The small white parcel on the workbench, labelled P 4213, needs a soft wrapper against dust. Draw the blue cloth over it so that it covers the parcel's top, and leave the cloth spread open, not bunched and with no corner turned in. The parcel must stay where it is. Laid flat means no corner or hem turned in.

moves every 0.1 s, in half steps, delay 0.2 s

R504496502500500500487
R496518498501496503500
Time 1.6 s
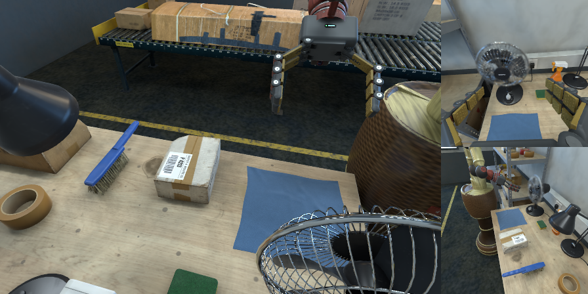C542 R543550330482546413403505522132e627441384

R489554492503488506470
R481584485507480508500
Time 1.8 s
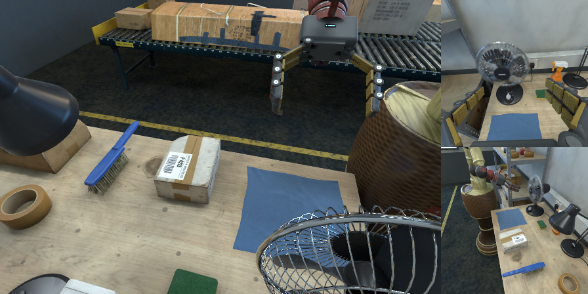C542 R543551330483546413402504521132e625442384

R475596482509478509460
R475600482508478511460
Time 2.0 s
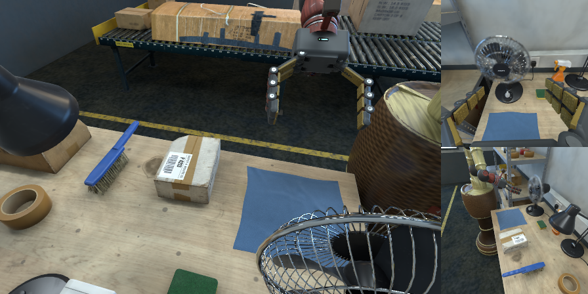C542 R541560328488548413401500514125e615447384

R478600482508478511460
R479600484510478512460
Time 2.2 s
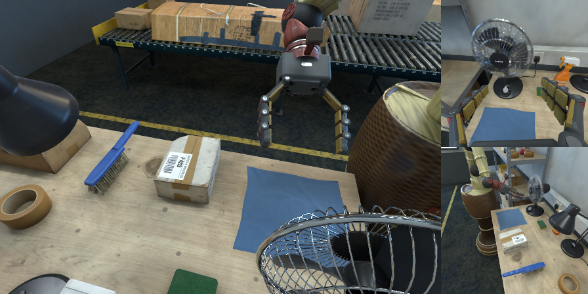C542 R537572326494550414400497505109e605453383

R479600484510480512460
R479600484508482511467
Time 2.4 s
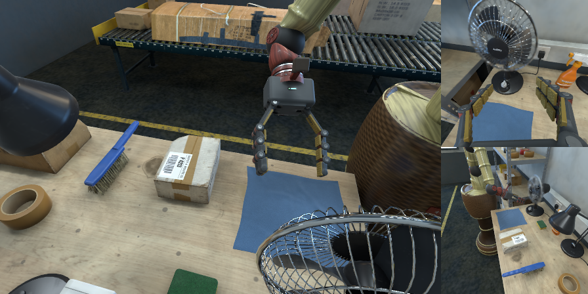C542 R534583324500553415400493496090e595461382

R476600485508484511472
R477600488507486508500
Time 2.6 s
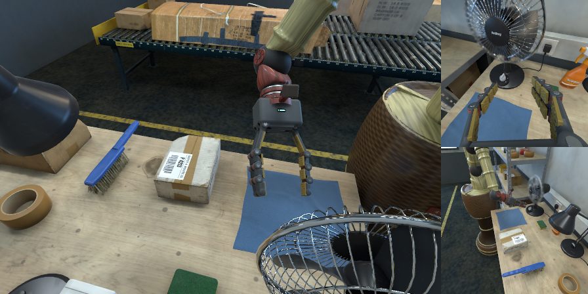C542 R532594322504555416401489488072e587469380

R479594493503492506489
R484582496503498504500
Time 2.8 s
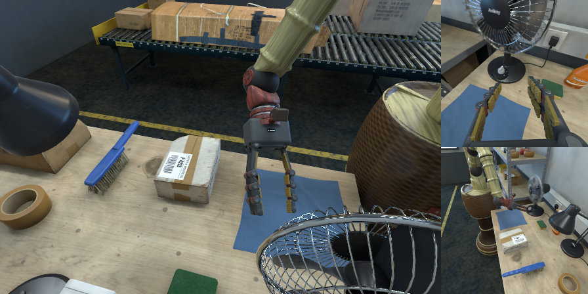C542 R529606320508557418403487481054e580478378

R489570499501500503500
R494544499
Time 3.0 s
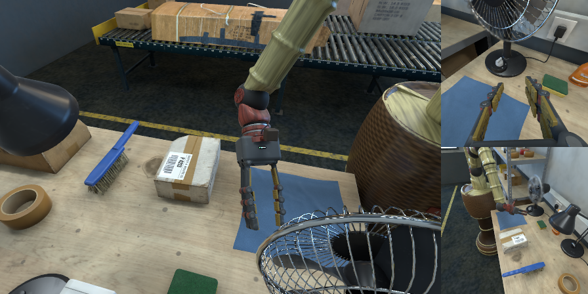C542 R527616319509558419403486479052e575485378

R497516501
hold
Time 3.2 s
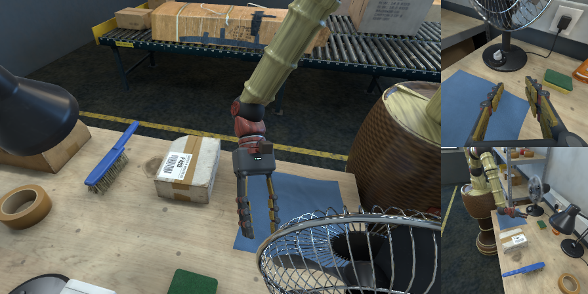C542 R526622319509557419403485479052e572491377

hold
R504496502
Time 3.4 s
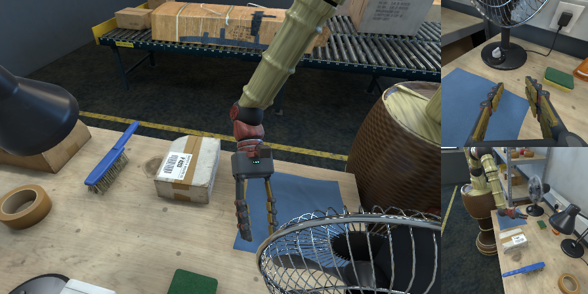C542 R525622319508558419403485480052e572491377

hold
hold
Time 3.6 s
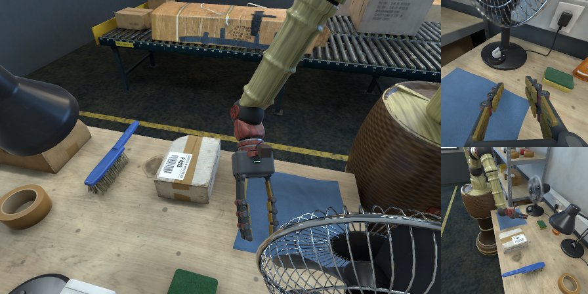C542 R526622319508558419403485480052e572491377

R504494502
R505492503
hold
